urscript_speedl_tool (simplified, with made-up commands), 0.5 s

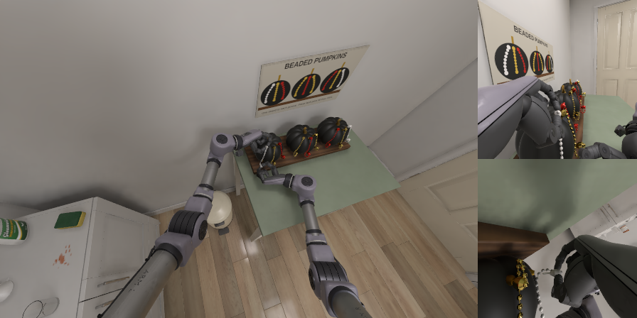R 102 675 358, -55 -11 82, -71 58 -40, 0, tips 13 36 108, 22 55 109, 5 45 63, -12 43 55, -28 40 51. L 128 593 404, 70 70 -11, -54 43 -72, 1, tips 15 -35 108, 22 -57 109, 5 -45 62, -12 -43 55, -28 -40 51. Base. Head 0 60. Camera 1592, 0 87 50, 100 0 0

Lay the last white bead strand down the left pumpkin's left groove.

right: speedl(in_tool([0.006, 0.000, 0.006, 0.08, -0.03, 0.04]), a=5)
right: rq_move(255)
right: set_thumb([-0.002, -0.014, 0.009])
right: set_index([0.002, 0.011, 0.010])
right: set_middle([0.000, 0.000, 0.000])
right: set_ring([0.000, 0.000, 0.000])
right: set_little([0.000, 0.000, 0.000])
left: speedl(in_tool([-0.007, -0.003, 0.004, 0.04, 0.00, -0.05]), a=5)
left: rq_move(255)
left: set_thumb([0.000, 0.000, 0.000])
left: set_index([0.000, 0.000, 0.000])
left: set_middle([0.000, 0.000, 0.000])
left: set_ring([0.000, 0.000, 0.000])
left: set_little([0.000, 0.000, 0.000])
set_base([0.000, 0.000, 0.000])
set_head([0.00, 0.00])
